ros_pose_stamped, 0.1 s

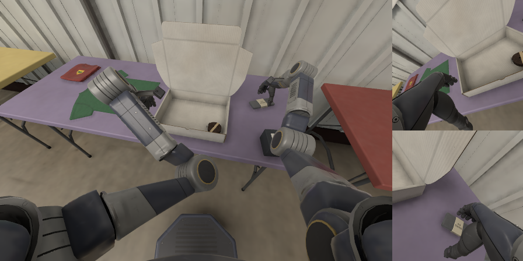R 715 -371 117, 0 -3 -100, 98 19 -1, 86, tips 15 -3 124, 21 97 126, 4 97 125, -12 98 122, -27 95 107. L 504 182 206, 0 0 -100, -100 0 0, 96, tips 15 12 123, 21 -106 124, 4 -106 125, -13 -107 122, -28 -104 102. Base. Camera 109 -1 611, 61 0 -79, 0 -100 0
right_pose: {position: {x: 0.7146, y: -0.3706, z: 0.1173}, orientation: {x: 0.637, y: 0.771, z: -0.010, w: 0.008}}
right_gripper: {position: 0.0857}
right_thumb: {thumb_x: 0.0151, thumb_y: -0.0034, thumb_z: 0.1245}
right_index: {index_x: 0.0210, index_y: 0.0972, index_z: 0.1256}
right_middle: {middle_x: 0.0037, middle_y: 0.0973, middle_z: 0.1253}
right_ring: {ring_x: -0.0124, ring_y: 0.0978, ring_z: 0.1217}
right_little: {little_x: -0.0267, little_y: 0.0946, little_z: 0.1070}
left_pose: {position: {x: 0.5036, y: 0.1822, z: 0.2064}, orientation: {x: 0.707, y: -0.707, z: -0.001, w: 0.000}}
left_gripper: {position: 0.0960}
left_thumb: {thumb_x: 0.0151, thumb_y: 0.0120, thumb_z: 0.1231}
left_index: {index_x: 0.0211, index_y: -0.1057, index_z: 0.1242}
left_middle: {middle_x: 0.0040, middle_y: -0.1062, middle_z: 0.1253}
left_ring: {ring_x: -0.0125, ring_y: -0.1069, ring_z: 0.1215}
left_little: {little_x: -0.0281, little_y: -0.1044, little_z: 0.1022}
base: {forward: 0.0000, left: 0.0000, turn_left: 0.000}

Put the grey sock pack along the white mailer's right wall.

right_pose: {position: {x: 0.7324, y: -0.3857, z: 0.1129}, orientation: {x: 0.627, y: 0.779, z: -0.004, w: 0.007}}
right_gripper: {position: 0.0855}
right_thumb: {thumb_x: 0.0151, thumb_y: -0.0032, thumb_z: 0.1245}
right_index: {index_x: 0.0210, index_y: 0.0975, index_z: 0.1256}
right_middle: {middle_x: 0.0038, middle_y: 0.0975, middle_z: 0.1252}
right_ring: {ring_x: -0.0124, ring_y: 0.0976, ring_z: 0.1217}
right_little: {little_x: -0.0274, little_y: 0.0980, little_z: 0.1053}
left_pose: {position: {x: 0.5037, y: 0.1821, z: 0.2064}, orientation: {x: 0.707, y: -0.707, z: -0.001, w: 0.000}}
